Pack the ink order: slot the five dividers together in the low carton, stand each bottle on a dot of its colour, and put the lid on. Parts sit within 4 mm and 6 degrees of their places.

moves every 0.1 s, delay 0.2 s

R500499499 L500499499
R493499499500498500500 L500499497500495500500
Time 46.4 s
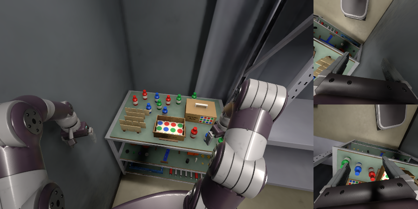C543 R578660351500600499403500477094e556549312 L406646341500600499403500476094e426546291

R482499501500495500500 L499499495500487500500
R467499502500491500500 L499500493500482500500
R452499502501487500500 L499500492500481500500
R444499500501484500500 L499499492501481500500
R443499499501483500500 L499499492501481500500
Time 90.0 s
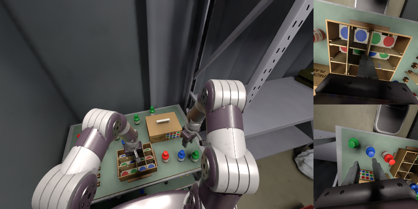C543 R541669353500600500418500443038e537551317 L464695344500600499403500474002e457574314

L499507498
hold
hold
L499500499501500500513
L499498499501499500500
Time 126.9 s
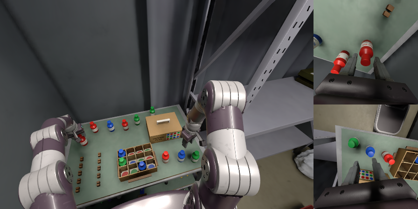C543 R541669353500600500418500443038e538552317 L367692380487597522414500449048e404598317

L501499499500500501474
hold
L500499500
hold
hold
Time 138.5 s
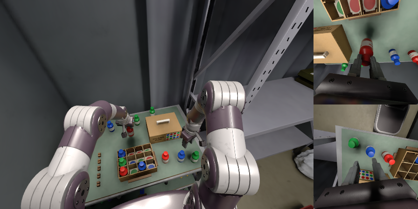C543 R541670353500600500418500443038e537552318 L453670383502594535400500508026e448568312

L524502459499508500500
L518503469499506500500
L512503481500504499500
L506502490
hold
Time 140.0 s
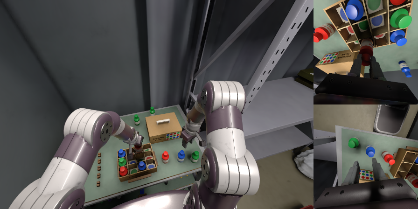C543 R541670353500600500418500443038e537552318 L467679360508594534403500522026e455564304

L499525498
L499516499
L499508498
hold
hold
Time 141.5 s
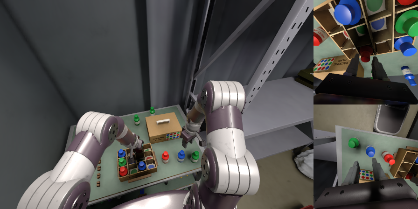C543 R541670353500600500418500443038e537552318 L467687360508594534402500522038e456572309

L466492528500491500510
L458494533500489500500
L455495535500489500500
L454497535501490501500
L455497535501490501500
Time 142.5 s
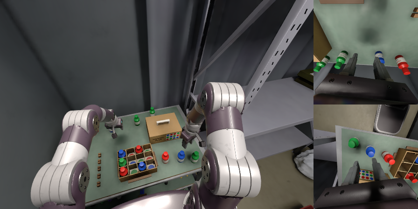C543 R541671353500600500418500443038e537553317 L428683393497594534401500490048e436581321

L462498531501494500500
L471499523501495501500
L481499515
L491498507
hold
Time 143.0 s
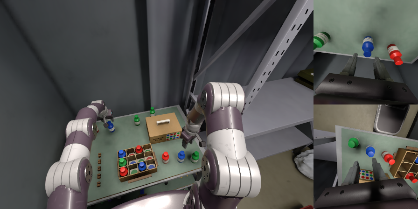C543 R541671353500600500418500443038e538553317 L409683409493594533402500479048e427600327

L500499499501499500500
hold
L500499499
L500500499
L501505499
L502512498
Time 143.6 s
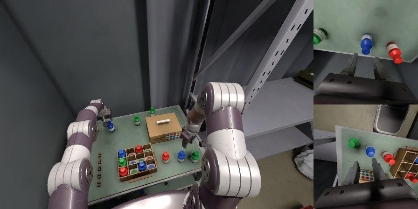C543 R541671353500600500418500443038e537553317 L408683410493594533402500478048e426603328

L501517498
L500518498
L500516498
L500512498
L500506499
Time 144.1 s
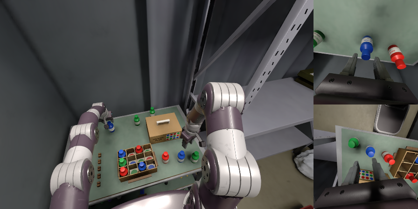C543 R541671353500600500418500443038e537553317 L408690410493594533402500478048e426609328

hold
hold
L500498498500501500475
hold
L500499499
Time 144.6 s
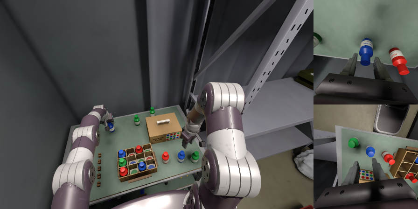C543 R541671353500600500418500443038e537553317 L408694410493594533402500478048e426612328

hold
hold
L500499498501500500495
hold
hold
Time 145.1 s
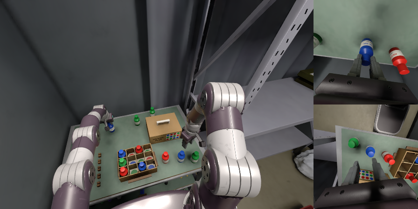C543 R541671353500600500418500443038e537553317 L408694410493594533402500479026e426613328

L501489498
L502478497
L504463493
L508454487500501500500
L516452478499502500500
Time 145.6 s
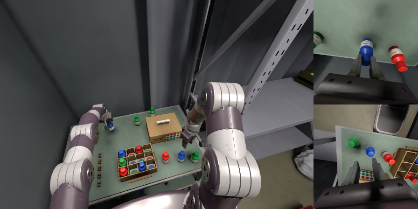C543 R541671353500600500418500443038e538553317 L409690410493594534402500479026e426607328

L522459469499503500500
L527468462499504500500
L530476458499504500500
L532484456499505500500
L534490455499506500500
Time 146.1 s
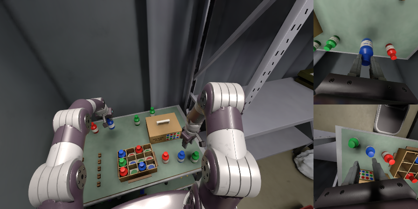C543 R541671353500600500418500443038e537553317 L417668397494594535401500483026e431577319

L534495454499506499500
L534498453499507499500
L534499453499508500500
L534500453499508500500
L534502454499509500500
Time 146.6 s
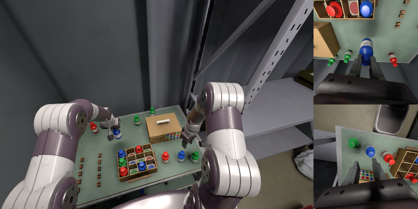C543 R541671353500600500418500443038e537553318 L435663374498594535400500494026e439559305

L534505454499510500500
L532511457499510499500
L529517462499509499500
L519519476500506500500
L510517488500503500500
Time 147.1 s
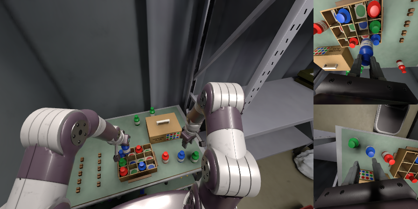C543 R541671353500600500418500443038e537553318 L452666350503594534401500510026e447552294

L505510495
hold
hold
L500498498
hold
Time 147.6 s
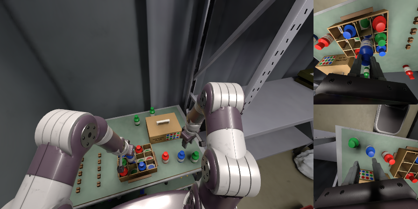C543 R541671353500600500418500443038e537553318 L458673343505594534401500516026e450555295

hold
hold
hold
L499502499
L499507500500501500500
L499512500
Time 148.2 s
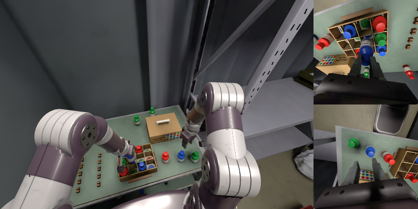C543 R541671353500600500418500443038e537553318 L458673343505594534401500516026e450555295

L499516499
L500523499
L500529499
L500529498
L500525498
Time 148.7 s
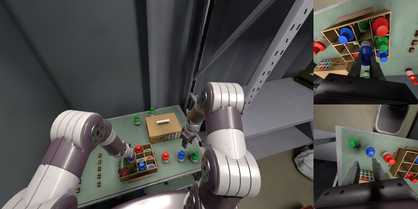C543 R541671353500600500418500443038e537553318 L458683344506594533401500517026e451561300

L499517498
L499508498
hold
L500502498
hold
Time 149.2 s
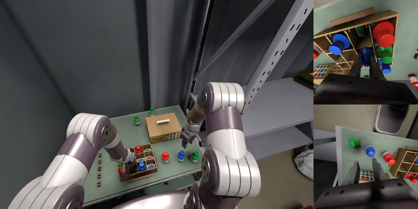C543 R541671353500600500418500443038e537553318 L458692344506594534401500517026e452571307

hold
L499502498500500500512
L499500498
L499492499
L499482499
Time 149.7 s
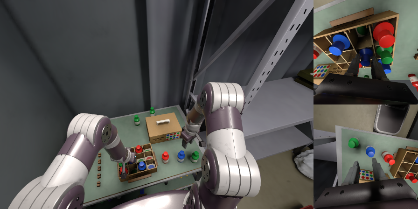C543 R541671353500600500418500443038e537553318 L458693343505594534401500517038e452571307

L495482502501498500500
L489486507501496500500
L477489517502493500500
L465491527502489499510
L458494532502488499500
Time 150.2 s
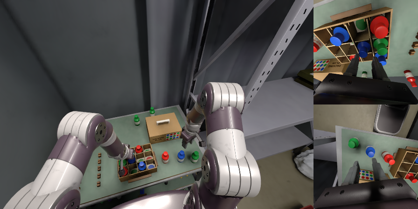C543 R541671353500600500418500443038e537553318 L454686346504593536401499513038e450566304

L455495534503488500500
L454496534503488501500
L453497534503489501500
L453497535503490501500
Re500500502 L452498535503490501500e478519506
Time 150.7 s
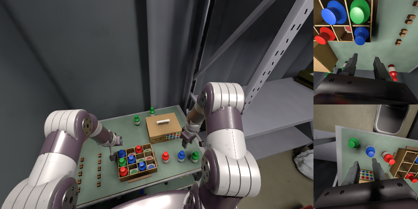C543 R541671353500600500418500443038e537553318 L432683364497592539400500491048e439568308

Re500500503 L452498534503491501500e479522506
L452498533504492501500
L452498534504492501500
L454498534503493501500
L455498534503494501500
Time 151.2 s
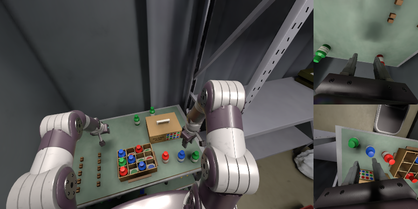C543 R541670353500600500418500443038e537552318 L408682383489590543403500475048e427577313

L455498534503494502500
L457498533503494502500
L461498531503495502500
L471498523503496501500
L481499514
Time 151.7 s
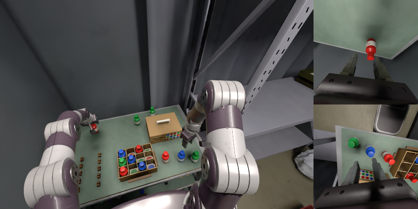C543 R541670353500600500418500443038e538552318 L384682402483588544407500464048e417592320

L491499506502499501500
hold
hold
hold
L501499499
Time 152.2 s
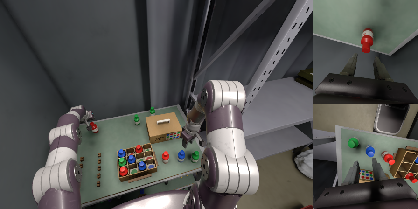C543 R541670353500600500418500443038e538552318 L377682408480587546408500461048e413603322

hold
L501499500
hold
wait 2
L501505499
L501512499
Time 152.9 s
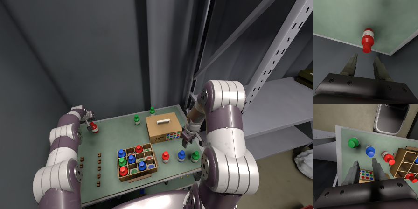C543 R541670353500600500418500443038e538552318 L377682408480587546408500461048e413603322

L501517499
L500518499
L500516499
L501512499
L501506499
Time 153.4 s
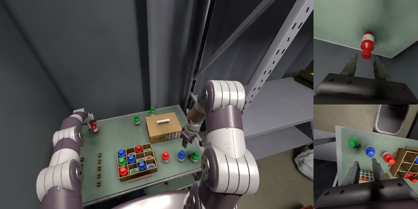C543 R541670353500600500418500443038e538552318 L377688408480587546408500461048e413609323

hold
hold
L500498499500500500475
L500499499
hold
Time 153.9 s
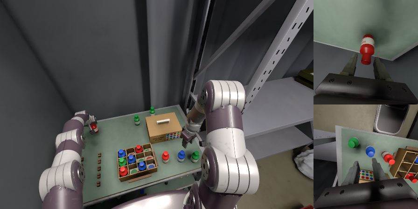C543 R541670353500600500418500443038e538552318 L377692408480587546408500461048e413613323

L500500498500500500495
hold
hold
L501490498
L502478497500501500500
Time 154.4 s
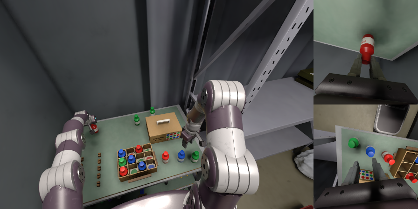C543 R541670353500600500418500443038e537552318 L377692408480586546408500461026e413613323

L507462495
L514454489500501500500
L524453483500503500500
L533459478499504500500
L540468473499505500500
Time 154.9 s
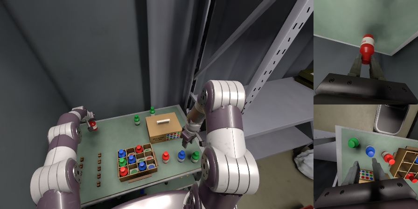C543 R541670353500600500418500443038e538552317 L380679406481586547407500462026e415597321

L544476471499506499500
L546484469499507499500
L547490468499507500500
L548494467500508500500
L549496467500509499500
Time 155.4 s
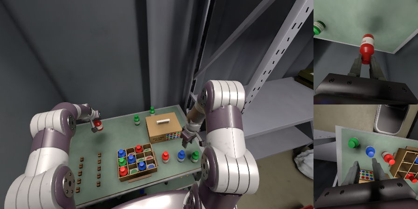C543 R541670353500600500418500443038e537552318 L401664392486586548404500472026e425571311

L549498468499509499500
L549500468499509500500
L550501467500510500500
L551500467500511500500
L551501468499512500500
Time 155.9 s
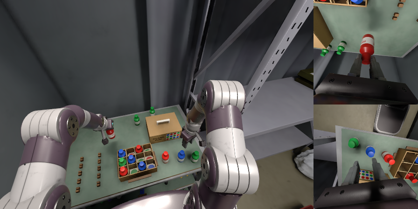C543 R541670353500600500418500443038e537552318 L426662375493586550401500487026e436560301

L549502469499512500500
L542503474500510500500
L532504481500508499500
L519509488
L508513495500502500500
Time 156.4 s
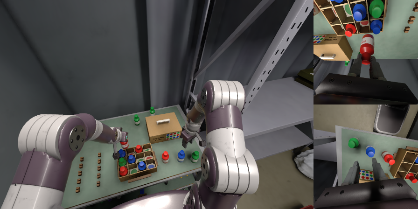C543 R541670353500600500418500443038e537552318 L450663359503586550400499507026e445555292

L502516498
L500516499
L500509499
hold
hold
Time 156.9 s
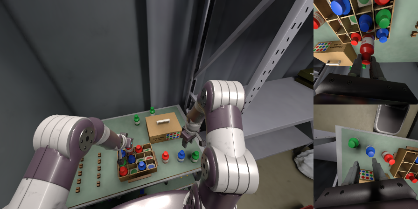C543 R541670353500600500418500443038e537552318 L455670357505587550401500511026e448559295

hold
hold
L499499499
hold
L499499499
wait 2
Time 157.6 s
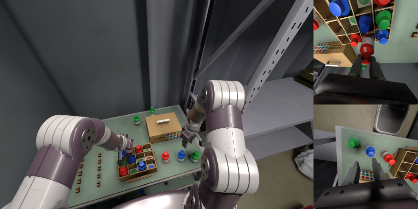C543 R541670353500600500418500443038e537552318 L454671356505587550401500511026e448560295

L499502500
L499506500
L500511500
L500517499
L500524499
L500529499
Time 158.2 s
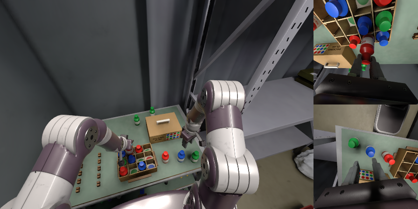C543 R541670353500600500418500443038e537552318 L454675357505587550401500511026e448562297

L499529498
L499524498
L500517498
L500509498
hold
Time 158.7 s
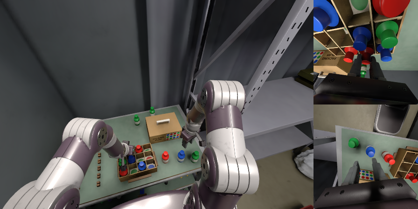C543 R541670353500600500418500443038e537552318 L454690357505587550401500511026e449573305

hold
hold
L500502498499500500512
L500500498
L500491499498502501500
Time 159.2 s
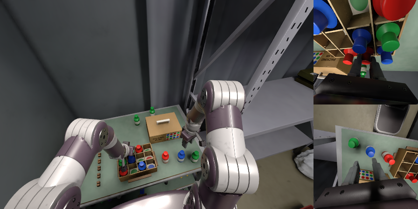C543 R541670353500600500418500443038e537552318 L454691357506586550401500511029e449575306

L499480497497504502500
L495470494495505504500
L489464490493506505500
L478465484492505506500
L466471477491503506500
